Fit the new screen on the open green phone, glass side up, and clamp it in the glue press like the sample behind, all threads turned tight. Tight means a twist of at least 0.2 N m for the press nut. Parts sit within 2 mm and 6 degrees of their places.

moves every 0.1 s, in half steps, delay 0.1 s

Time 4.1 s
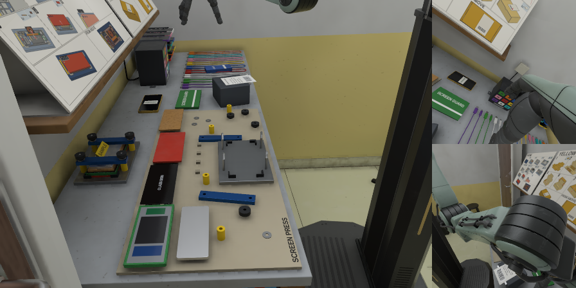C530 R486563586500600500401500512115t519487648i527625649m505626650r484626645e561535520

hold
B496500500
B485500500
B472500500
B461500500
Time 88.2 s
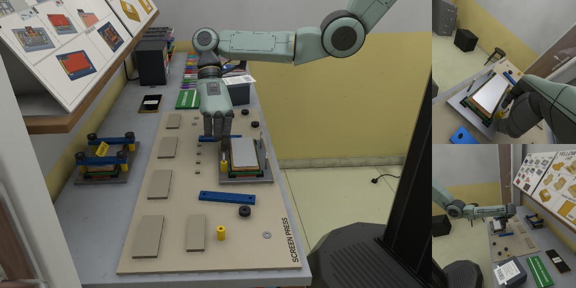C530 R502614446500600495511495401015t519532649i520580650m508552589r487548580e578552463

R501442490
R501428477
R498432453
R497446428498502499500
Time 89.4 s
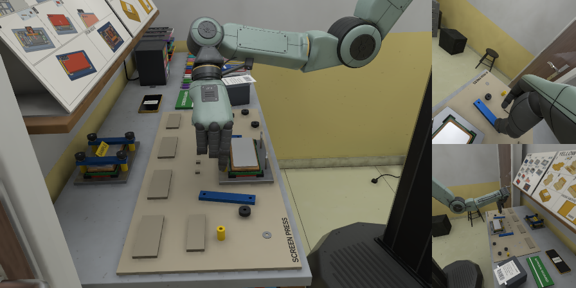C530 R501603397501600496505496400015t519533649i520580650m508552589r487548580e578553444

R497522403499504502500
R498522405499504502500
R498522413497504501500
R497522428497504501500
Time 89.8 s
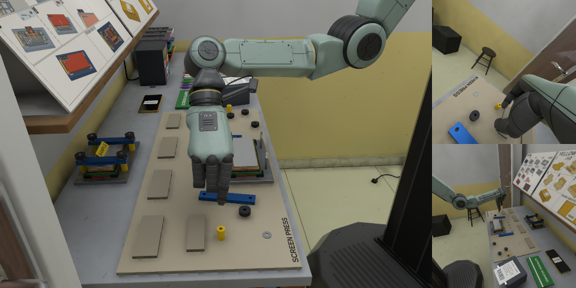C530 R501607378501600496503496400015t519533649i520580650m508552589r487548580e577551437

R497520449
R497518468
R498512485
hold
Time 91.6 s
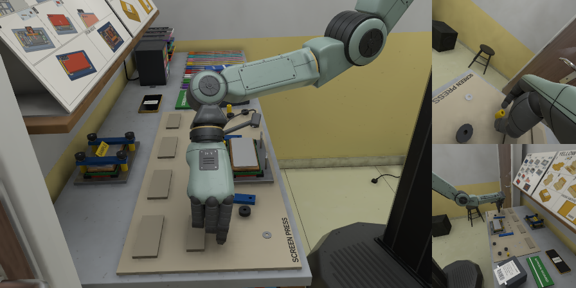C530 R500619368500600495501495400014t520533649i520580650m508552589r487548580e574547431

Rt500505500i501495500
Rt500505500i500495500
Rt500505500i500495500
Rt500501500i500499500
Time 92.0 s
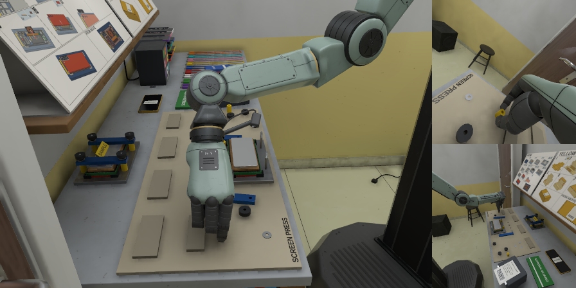C530 R500619368500600495501495400003t520540649i521573650m508552589r487548580e574547431

Rt500504498i501496498r500500499
Rt500507498i501494498m500500496r500500496
hold
Rt501507498i501494498m500500496r500500496
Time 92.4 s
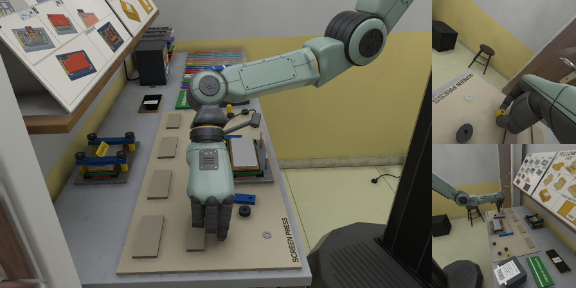C530 R500619368500600495501495400002t519541649i521572650m508552588r487549578e574547431

Rm500500496r500500497
Rm500500496r500500497
Rm500500496r500500497
Rm500500496r500501497
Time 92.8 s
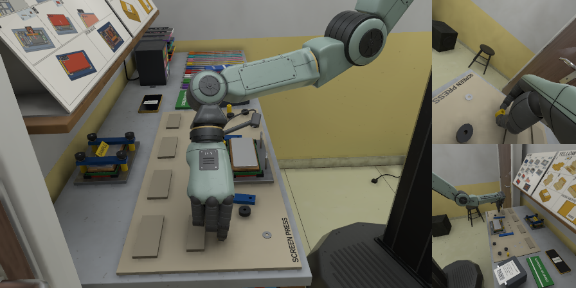C530 R500619368500600495501495400002t519541649i522572650m508552582r487549573e574547431

R501496503
R503488505
R508482513m500501498r500501498
R514480528
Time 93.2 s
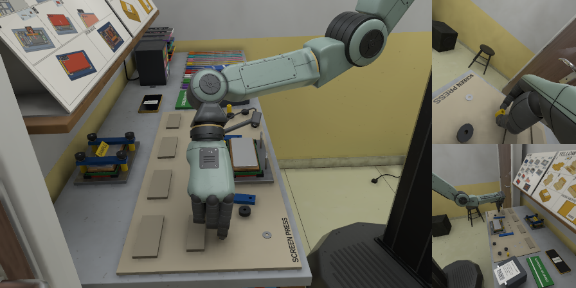C530 R500617369499600495501495400002t519541648i522572650m509552579r487550571e576549432

R520480542
R528478553
R535476563
R540474573
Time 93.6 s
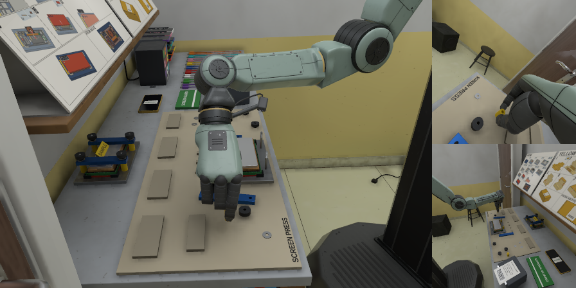C530 R505613377499600494501494400002t519541648i522572650m509553577r487550569e582554437

R542472580
R543470585
R543470585
R543472585
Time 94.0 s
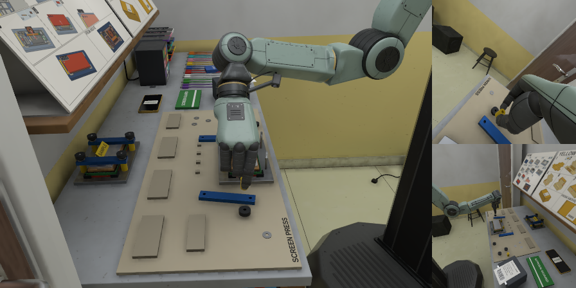C530 R515606397499600494501494400002t519541648i522572650m509553577r487550569e596561447

R542474580
R540478573
R534486565
R527494555
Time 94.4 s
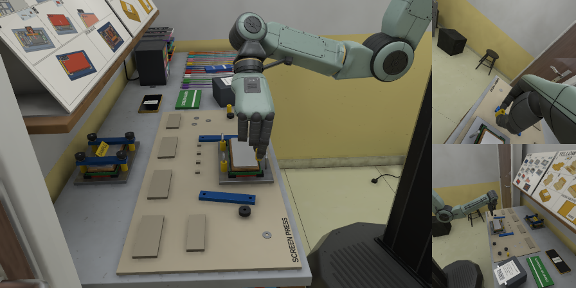C530 R524600414499600494501494400002t519541648i522572650m509553577r487550569e604564452

R521504540
R513512525
R505512512
R501506504
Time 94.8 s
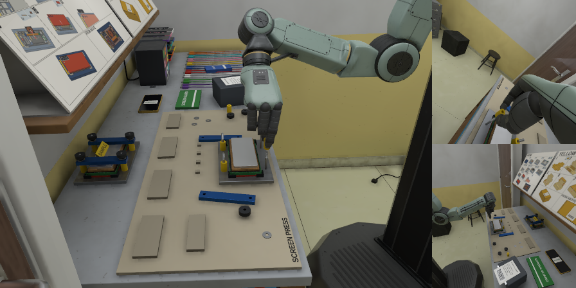C530 R528601422499600494501494400002t519541648i522572650m509553577r487550569e607565454

hold
hold
R500504500
R499506502498500499500
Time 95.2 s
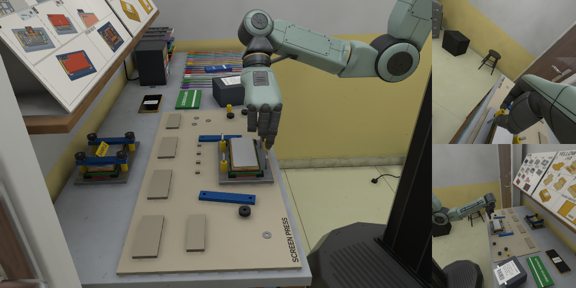C530 R528602422500600495501495400002t519541648i522572650m509553577r487550569e607565454

R499506502
R500506500
R500506500
R502506501
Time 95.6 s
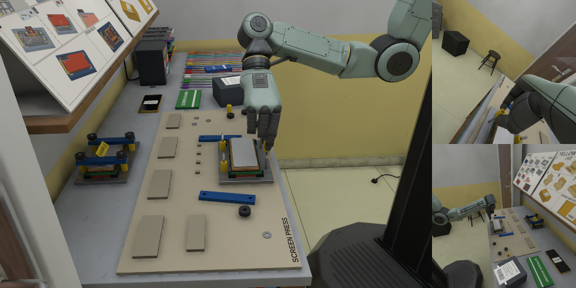C530 R528603422500600494501494400002t519541648i522572650m509553577r487550569e607565454

R500506500
R500508500
hold
hold
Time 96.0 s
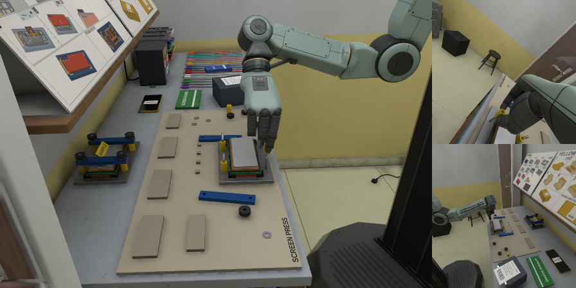C530 R528605423500600494501494400002t519541648i522572650m509553577r487550569e607565454

hold
R500512500
R500524500
R500532500
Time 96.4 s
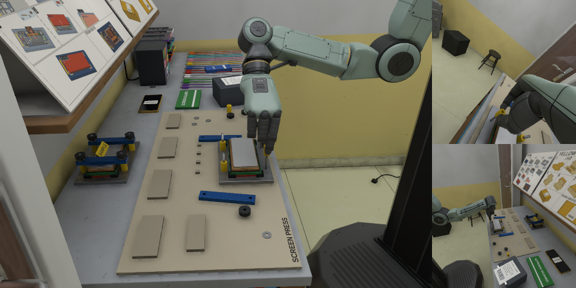C530 R528607423500600494501494400002t519541648i522572650m509553577r487550569e608565454

R500534500
R500530500
R500524500t502506499i500494499
R500518500
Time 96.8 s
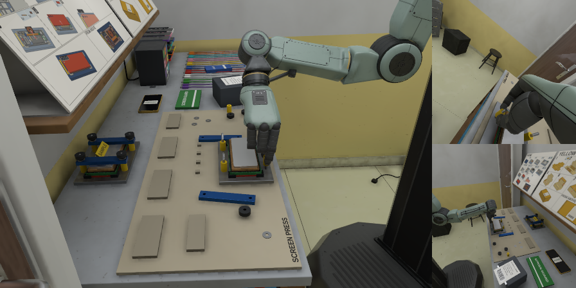C530 R528614423500600494501494400002t520541649i521572650m509553577r487550569e608566454

R500512500
R500506500
hold
hold
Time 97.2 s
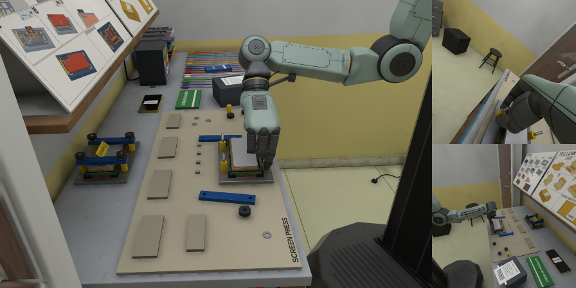C530 R528616423500600494501494400002t521542649i521572650m509553577r487550569e609566454

Rt501505499i501495499
Rt500502500i500498500
Rt500499500i500501500
hold
Rt500499500
Rt500499500i500501500
Rt500497500i499503500
Rt500493500i499507500m500500502r500499503
Rm500500505r500499506
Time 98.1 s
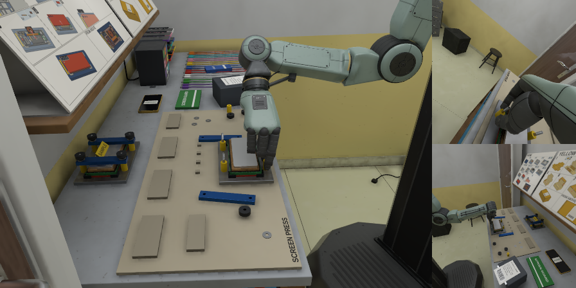C530 R528616423500600494501494400009t520537649i521577651m509553578r487550570e609566454

Ri500503500m500499505r500498507
Rt499498500m500497506r500499507
Rm499498505
Rm499499504r500500503
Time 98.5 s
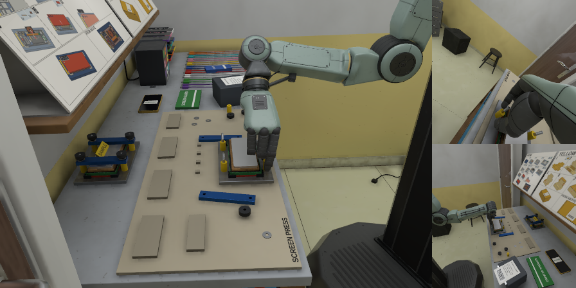C530 R528616423500600494501494400013t520533649i521580651m508551585r487548578e609566454

Rm500500503
Rm500501502
Rm500501502
hold
Rm500501502
hold
Rm500501501
hold
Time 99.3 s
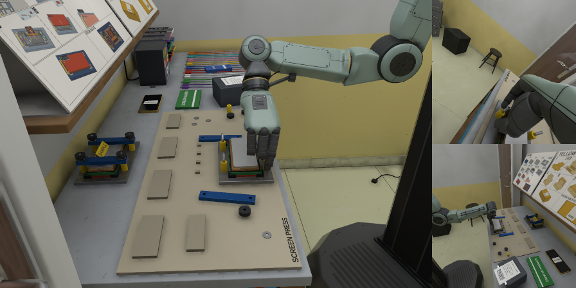C530 R528616423500600494501494400014t519533649i521580651m508552589r487548579e609566454

R500496500
R500482500
R499462502
R499440510500502500500
R495426524500504500500
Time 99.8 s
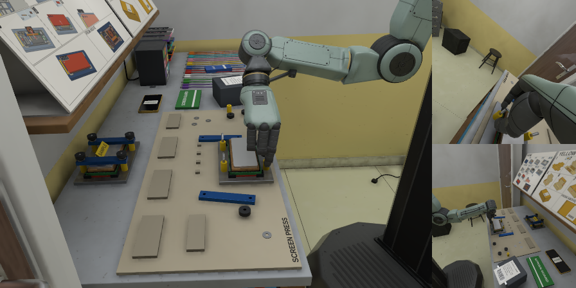C530 R528610423500600494501494400014t519533649i521580651m508552589r487548579e608566454

R488430551500510500500
R483446574500518500500
R482474591499524497500
R479498600501526498500
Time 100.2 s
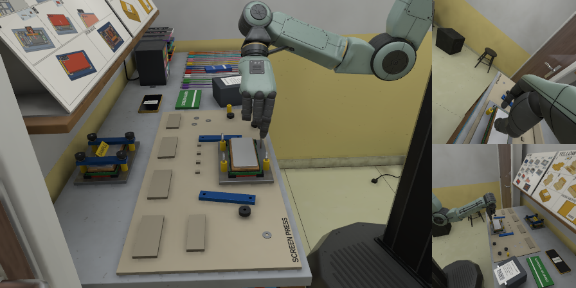C530 R526597433498600494493493400014t519533649i521580651m508552589r487548579e606565457

R479512602501526498500
R479518600503528499500
R479520600503530499500
R479520600503530499500
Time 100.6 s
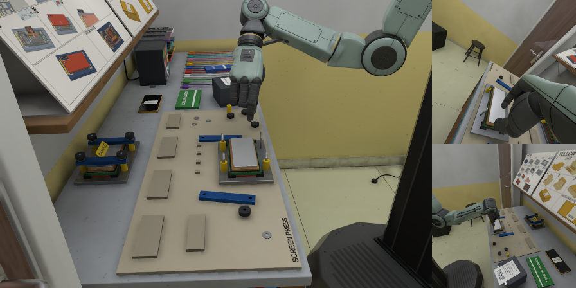C530 R521599458498600493470493405014t519533649i521580651m508552589r487548579e604564464

R477520602502530501500
R477520602502530501500
R479520600502530501500
R479520600504528499500
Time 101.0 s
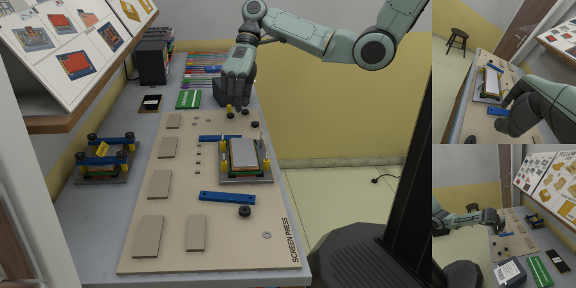C530 R516603481497600494449493414014t519533649i521580651m508552589r487548579e602562472

R479522600504528499500
R480522598502526501500
R480522590502522501500
R484522577502518501500
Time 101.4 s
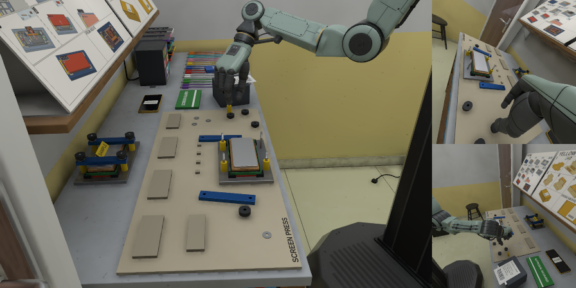C530 R512607500497600495434494425014t519533649i521580651m508552589r487548579e599559478

R489520555502512501500
R492518533504508501500
R495512515
hold
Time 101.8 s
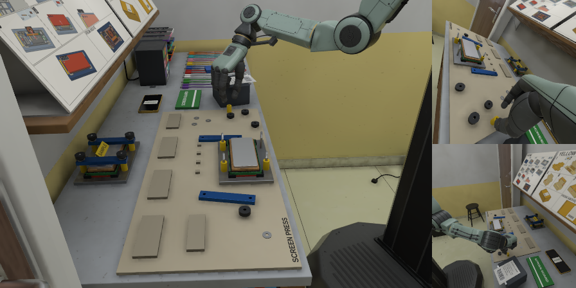C530 R509611514496600496427494432014t519533649i521580651m508552589r487548579e596556485

hold
hold
R500512500
R501524498501500498500
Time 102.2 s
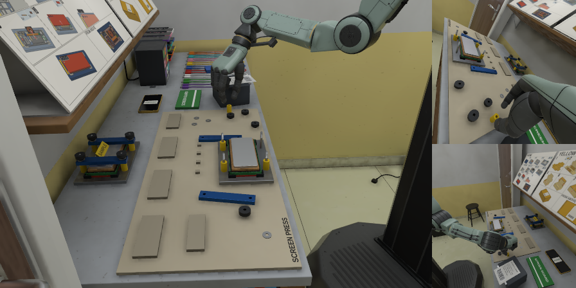C530 R509612514496600497427494432014t519533649i521580651m508552589r487548579e596556484

R501526498
R500524500
R500520500
R500514500
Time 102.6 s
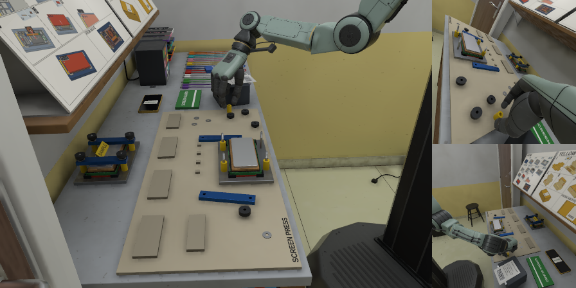C530 R509618514497600497427495432014t519533649i521580651m508552589r487548579e595556485

R500508500
hold
hold
Rt500503500i500497500
Rt500507500i500493500
